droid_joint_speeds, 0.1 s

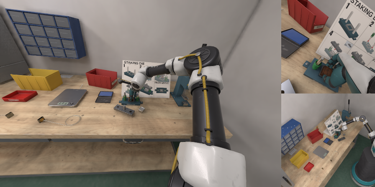R joints -22 128 86 -85 35 -113, 540 -478 43, 9 9 -99, 72 -70 0, 27, tips 15 29 124, 22 70 125, 4 71 125, -13 65 122, -27 67 109. Torso joints 239. Base. Head -48 27. Camera 120 -73 456, 54 -66 -53, -73 -67 10

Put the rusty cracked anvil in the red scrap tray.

[-0.01, 0.00, -0.02, 0.02, -0.01, -0.02, 0.88, 0.000, 0.000, 0.000, 0.000, 0.000, 0.000, 0.008, -0.010, -0.007, 0.000, 0.000, 0.000, 0.000, 0.000, 0.000, 0.000, 0.000, 0.000, 0.00, 0.00, 0.00]
